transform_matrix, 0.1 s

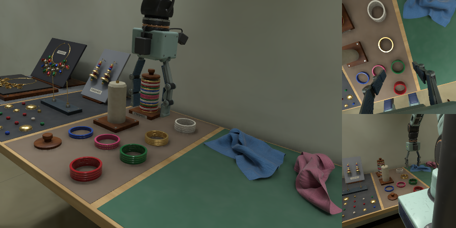R 509 -119 147, -1 0 -100, -3 -100 0, 89. Base. Camera 14 -524 355, 78 53 -34, 59 -80 9
matrix: 1.000 -0.026 -0.010 0.509 -0.026 -1.000 0.000 -0.119 -0.010 0.000 -1.000 0.147; gripper: 0.089
base: 0.000 0.000 0.000

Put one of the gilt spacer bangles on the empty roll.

matrix: 1.000 -0.026 0.000 0.552 -0.026 -1.000 -0.001 -0.104 0.000 0.001 -1.000 0.114
